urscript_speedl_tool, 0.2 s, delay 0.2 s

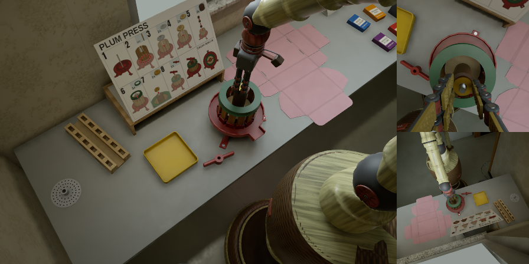R 163 812 604, 0 100 0, 46 0 89, 31. Base. Camera 1831, 2 88 47, 100 -2 0

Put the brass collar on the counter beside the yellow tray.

speedl(in_tool([0.000, 0.000, -0.087, 0.00, 0.00, 0.00]), a=5)
rq_move(213)
set_base([0.000, 0.000, 0.00])
